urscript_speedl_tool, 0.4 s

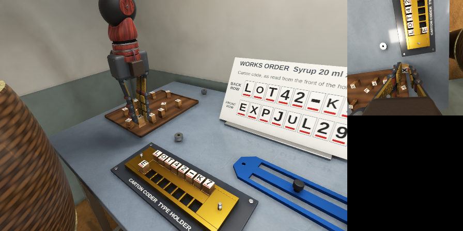R -127 262 494, -1 100 1, -76 0 -65, 19. Base. Camera 370, -4 49 87, 100 9 0

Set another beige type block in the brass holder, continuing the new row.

speedl(in_tool([0.245, 0.122, 0.004, 0.01, -0.01, -0.19]), a=5)
rq_move(233)
set_base([0.000, 0.000, 0.000])
